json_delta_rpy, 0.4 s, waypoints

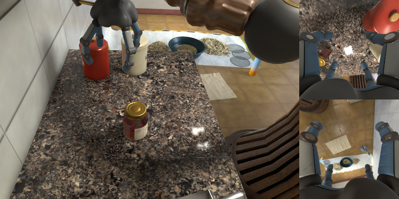R 531 -452 264, 10 0 -100, 71 -70 7, 195, tips 0 -110 179, 109 0 179, 0 109 179, -109 0 179. L 835 241 172, 9 4 -99, 75 -66 4, 138, tips 0 79 179, 79 0 178, 0 -78 178, -78 0 178. Camera 628 849 554, 9 -74 -67, -98 -18 6

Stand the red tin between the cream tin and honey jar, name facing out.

{"right": {"position": {"x": -0.3, "y": 0.0, "z": 0.2}, "rotation": {"roll": 0.1, "pitch": -0.1, "yaw": 0.0}}, "left": {"position": {"x": 83.0, "y": -81.1, "z": 17.2}, "rotation": {"roll": -20.0, "pitch": 3.3, "yaw": 18.0}, "grip": 0.71, "thumb": {"thumb_x": 0.0, "thumb_y": 0.1, "thumb_z": 0.0}, "index": {"index_x": 0.4, "index_y": 0.0, "index_z": 0.0}, "middle": {"middle_x": 0.0, "middle_y": -0.4, "middle_z": 0.0}, "ring": {"ring_x": -0.4, "ring_y": 0.0, "ring_z": 0.0}}}
